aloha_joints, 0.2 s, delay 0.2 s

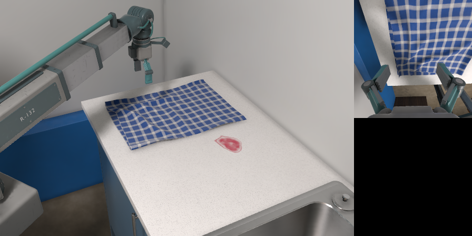R joints 4 98 128 128 0 -99 31, 756 -53 1045, -1 0 -100, -58 -82 0, 96. Torso joints 681. Base. Camera -268 -745 1726, 72 38 -58, 47 -88 1
[0.076, 1.714, 0.128, 0.128, 0.001, -1.720, 0.541, 1.00, 0.681, 0.000, 0.000, 0.000]

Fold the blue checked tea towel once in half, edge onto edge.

[0.122, 1.736, 0.177, 0.177, -0.001, -1.740, 0.494, 1.00, 0.681, 0.000, 0.000, 0.000]
